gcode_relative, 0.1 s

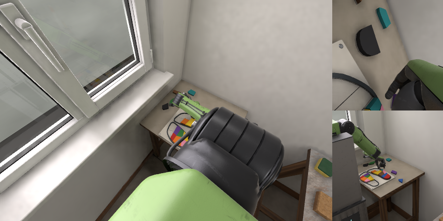R 268 -551 47, -54 2 -84, 14 -98 -10, 19, tips 16 23 125, 15 71 126, 6 43 74, -10 40 66. Base. Head -49 56. Camera 97 -54 806, 37 -43 -82, -75 -66 0

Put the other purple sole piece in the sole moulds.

G91 G1 X-11.6 Y-11.9 Z5.6 A-1.8 B0.5 C0.5 S25.5
M100 (thumb) -0.4 -5.8 -0.1
M100 (index) 0.1 6.3 0.0
